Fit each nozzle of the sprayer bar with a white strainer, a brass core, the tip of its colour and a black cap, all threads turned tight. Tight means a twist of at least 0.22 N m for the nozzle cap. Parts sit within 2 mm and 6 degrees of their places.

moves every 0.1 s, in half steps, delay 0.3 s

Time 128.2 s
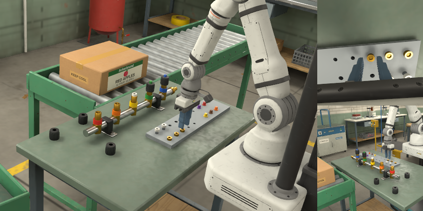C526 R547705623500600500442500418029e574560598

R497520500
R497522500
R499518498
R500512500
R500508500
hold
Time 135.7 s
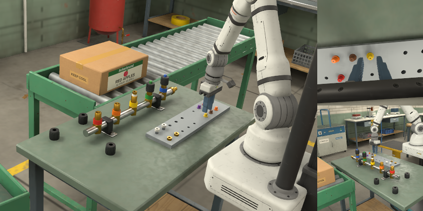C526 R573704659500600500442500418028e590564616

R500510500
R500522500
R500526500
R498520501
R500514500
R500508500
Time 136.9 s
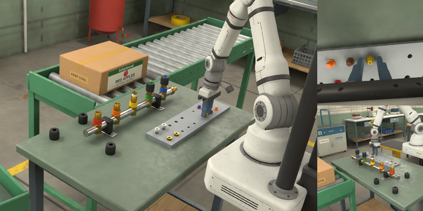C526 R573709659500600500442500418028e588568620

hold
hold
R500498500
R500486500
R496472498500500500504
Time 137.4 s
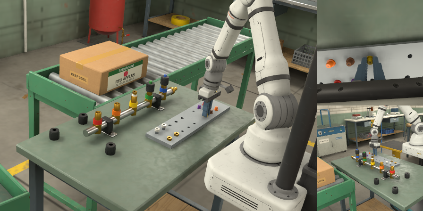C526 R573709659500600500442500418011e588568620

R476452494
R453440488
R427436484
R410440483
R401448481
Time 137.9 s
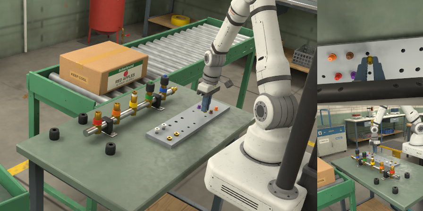C526 R568700658500600500442500418011e588563613

R399454479
R397456479
R395458477
R395464477
R394468479
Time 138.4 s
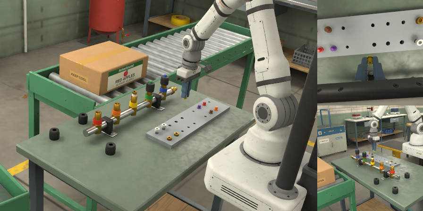C526 R542686653500600500442500418011e580560602

R392470480
R391476478
R394484476
R402494479
R427508487
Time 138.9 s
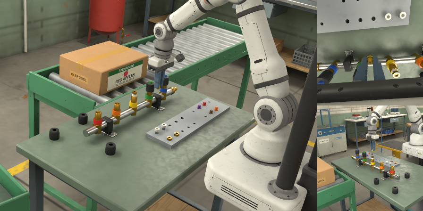C526 R513678647501600500442500418011e569563599

R457520493
R480516496
hold
hold
hold
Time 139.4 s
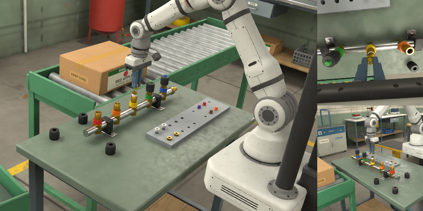C526 R496680644500600500442500418011e559569599

hold
R502504499
R503508500
R501510502
R500510500
R500510500
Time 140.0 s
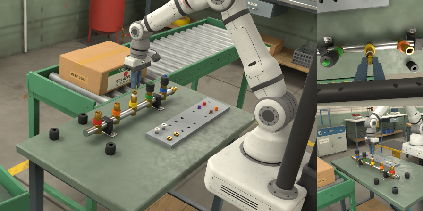C526 R496680644500600500442500418011e559569599

R500512500
R500512500
R500500500
hold
hold
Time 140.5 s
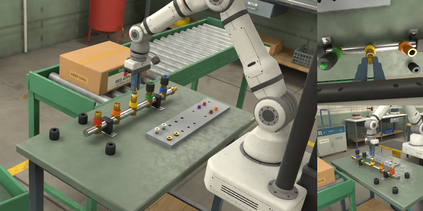C526 R496683644500600500442500418011e558570600

hold
hold
hold
R500500500500500500513
hold
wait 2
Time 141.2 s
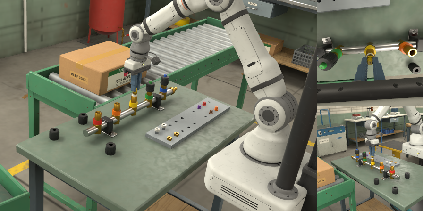C526 R496683644500600500442500418011e558570600

hold
R500488500500490500500
R500474500500474500526
R488464495500464500500
R468466485500460500500
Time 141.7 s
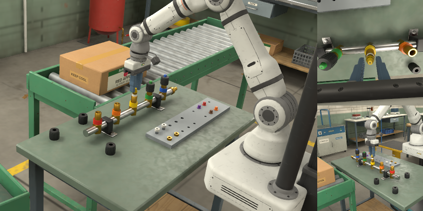C526 R496682644500600500444500417024e558570600

R441484475500460500500
R416510465500462500500
R404532459500462500500
R401544459500460500500
R405550461500460500500
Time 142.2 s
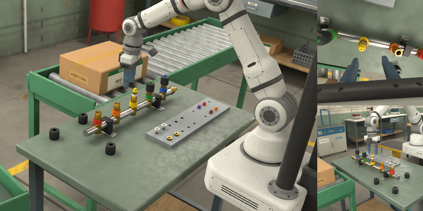C526 R485677639500600500477500403050e553572597

R409556463501462502500
R413562464500462503500
R420564466498460501500
R437558473500460500500
R459548483501462502500
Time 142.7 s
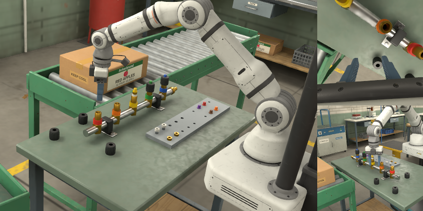C526 R459691629500600500513500401050e535589596

R482530492500472503500
R496512498
hold
R500498500500500500500
hold
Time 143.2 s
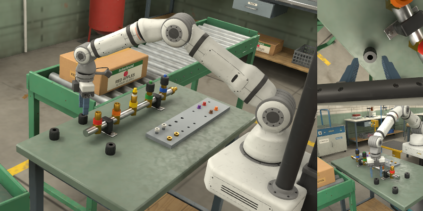C526 R450702624500600500540500408050e527601595

hold
R500510500
R500530500
R500540500
R502540499
R500528500
R500518500
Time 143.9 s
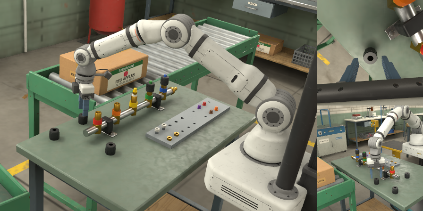C526 R449706624500600500540500408050e526604595

R500510500
hold
hold
R500498500500500500470
hold
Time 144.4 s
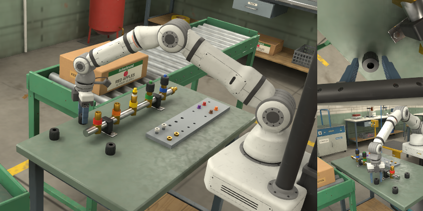C526 R449712624500600500540500408050e525606596

hold
hold
hold
hold
R502496499500496500500
R502486499500482500500
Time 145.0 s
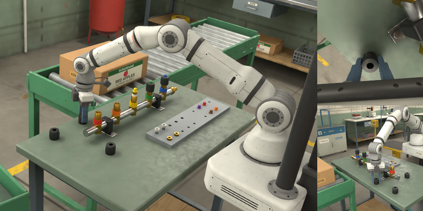C526 R449712624500600500540500408033e525606596

R504472502500468500500
R518452508500462500500
R537434515500460500500
R554422522500460500500
R565422526500462500500
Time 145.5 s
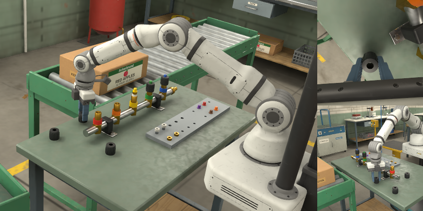C526 R450708625500600500554500416032e527602596

R573426529500462500500
R577428531499462498500
R579430532499460498500
R579434532502460499500
R583440534502462499500
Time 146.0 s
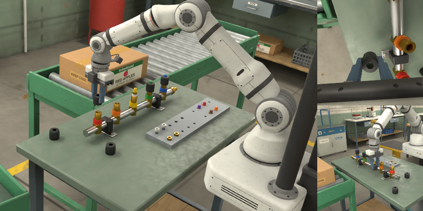C526 R466688631499600500581501441032e542582597

R586448534500462500500
R580468534499460498500
R568490529499460498500
R543516518502460499500
R521526508502464499500
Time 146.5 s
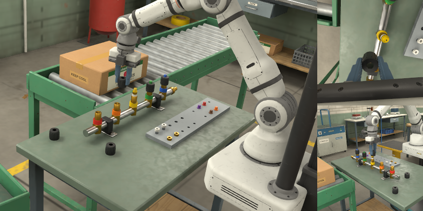C526 R488672640499600500596501473032e559568597

R507520502500480500500
R501506502500494500500
hold
hold
hold
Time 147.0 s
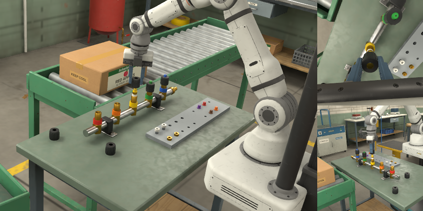C526 R496676644500600500600500501032e561567598

R500504500
R502508499
R502510499
R500510500
R500512500
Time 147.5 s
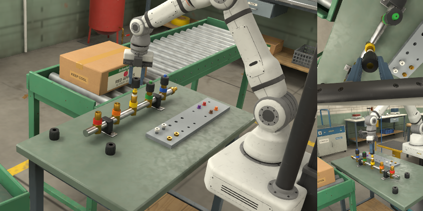C526 R496676644500600500600500501032e560567598

R500512500
R502510499
R502510499
R500512500
R500512500
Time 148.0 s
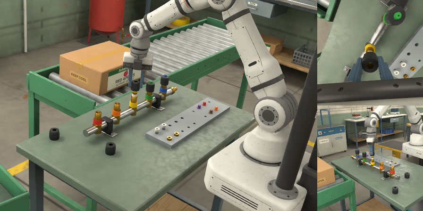C526 R496679644500600500600500501032e559568599

R500510500
R500510500
R500510500
R500510500
R500510500
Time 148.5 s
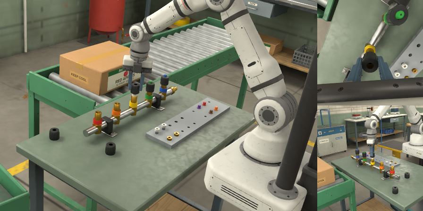C526 R496682644500600500600500501032e558570600

R500512500
R500512500
R500510500
R500510500
R500510500
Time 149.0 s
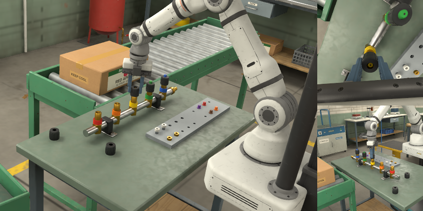C526 R496686644500600500600500501032e557571601

R500510500
R500500500
hold
hold
hold
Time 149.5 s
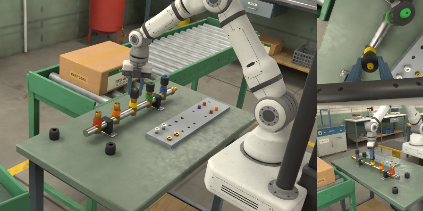C526 R496687644500600500600500501032e556571601

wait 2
R500500500500532500500
R500502500500566500500
R500502500500590500500
R500502500500602500500
R500502500500610500500
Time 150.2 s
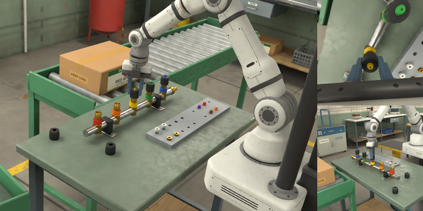C526 R496687644500600500597500478032e556571601

R500502500500612500500
R500502500500610500500
R502502499500610500500
R502502499500612500500
R502502499500612500500
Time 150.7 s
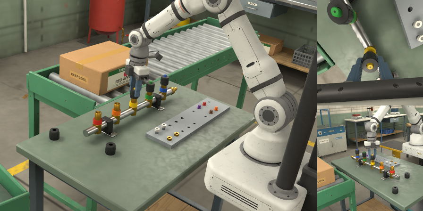C526 R496687644500600500535500406032e556571601

R502502499500610500500
R502502499500610500500
R500502497500612500500
R500502497500612500500
R500502497500610500500
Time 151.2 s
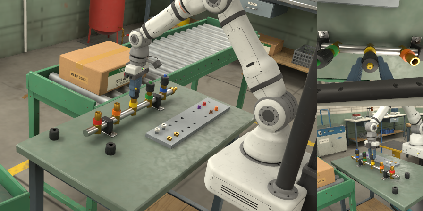C526 R496687644500600500438500421032e556571601

R500502497500610500500
R500502497500610500500
R500502497500612500500
R499502496500612500500
R497502497500610500500
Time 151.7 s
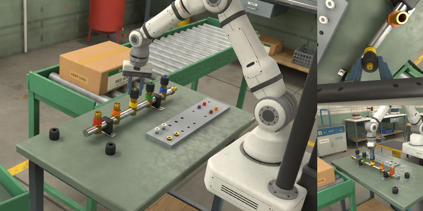C526 R496687644500600500401500512032e557571601

R497502497500610500500
R497502497500610500500
R497502497500612500500
R499502498500608500500
R499502498500592500500
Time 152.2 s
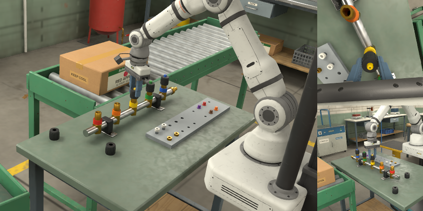C526 R496687644500600500459500591032e556571601

R499502498500572500511
R499502498500542500500
hold
hold
hold
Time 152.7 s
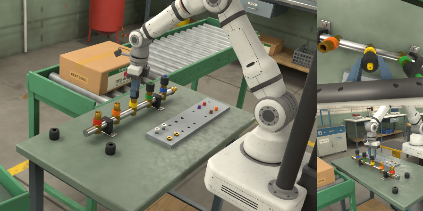C526 R496687644500600500531500595034e556571601

R500498500
R500498500500494500500
R500500500500468500500
R502500499500438500500
R502500499500412500500
R500498500500398500500
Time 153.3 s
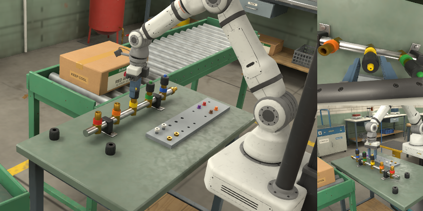C526 R496687644500600500527500596043e556571601

R500500500500392500500
R500500500499390498500
R500500500499390498500
R500500500500390500500
R500500500500390500500
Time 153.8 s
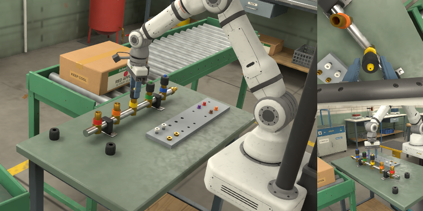C526 R496688644500600500444500583043e556572601

R500498500500390500500
R500498500500390500500
R500500500500390500500
R502500499500390500500
R500500500500390500500
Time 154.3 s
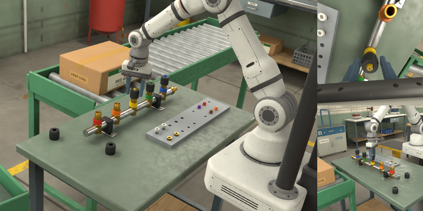C526 R496687644500600500400500496043e556571601

R500500500500390500500
R500500500499390498500
R500500500499390498500
R500498500500390500500
R500498500500390500500
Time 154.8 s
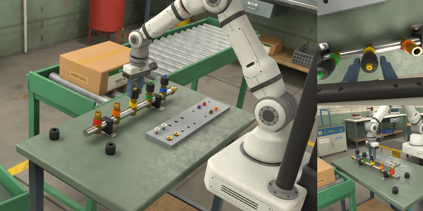C526 R496688644500600500451500413043e556572601

R502500499500390500500
R500500500500390500500
R500500500500390500500
R500498500500390500500
R500500500500394500500
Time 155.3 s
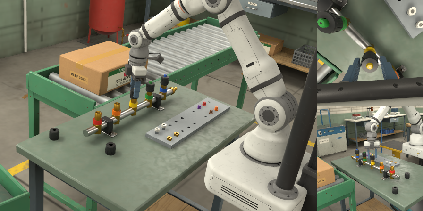C526 R496688643500600500549500413043e556572601

R500500500500408500500
R500500500500428500500
R502500499500460500500
R502500499498486501500
hold
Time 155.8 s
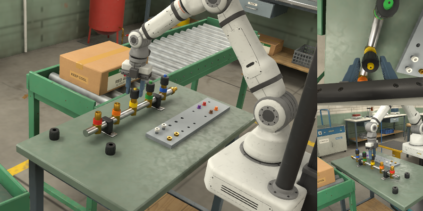C526 R496687644500600500599500486043e556572601

R501498502500500500477
hold
hold
R500500500
hold
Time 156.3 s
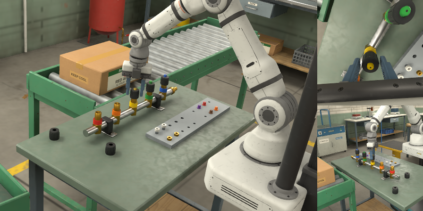C526 R496687644500600500600500499040e556571601

hold
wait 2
R500500500500532500500
R500500500500566500500
R500500500500590500500
R500500500500602500500
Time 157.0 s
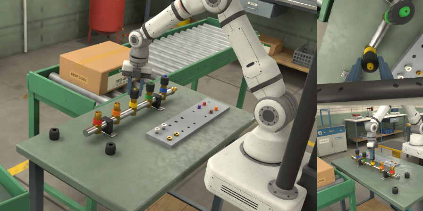C526 R496687644500600500599500490033e556572601

R500500500500610500500
R500500500500610500500
R500500500500610500500
R500500500500610500500
R502500499500610500500
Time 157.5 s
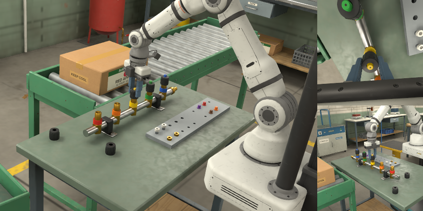C526 R496687644500600500551500414033e556572601

R502500499500610500500
R502500499500610500500
R500500497500610500500
R500500497500610500500
R500500497500610500500
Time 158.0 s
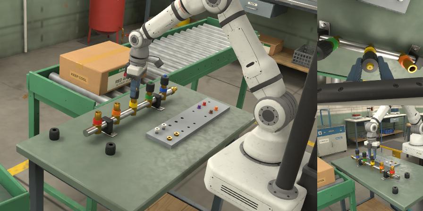C526 R496688644500600500454500411033e556572601

R500500497500610500500
R500500497500610500500
R500500497500610500500
R500500497500610500500
R500500497500610500500
